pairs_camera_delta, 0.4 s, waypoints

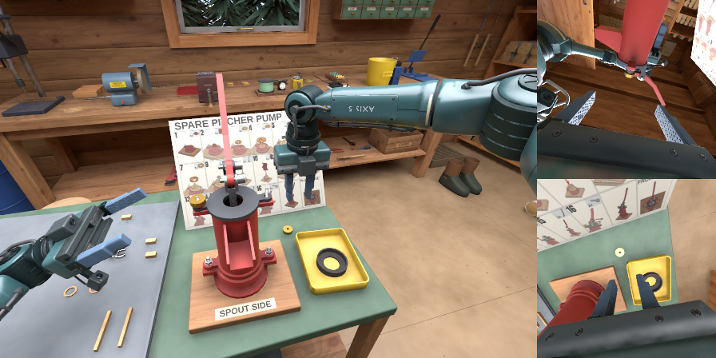R 70 34 573, 1 83 56, 98 -11 15, 34. L -231 61 409, 90 -43 -8, -19 -56 81, 104. Base. Head -11 34. Camera 507, 0 -82 -57

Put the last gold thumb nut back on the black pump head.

R: position x=-18 y=+75 z=+84 rotation rx=+0.4 ry=+0.0 rz=+0.2 | L: position x=+0 y=+0 z=+0 | base forward=+0 left=+0 turn_left=+0.0 | head pan=+0.1 tilt=-0.1
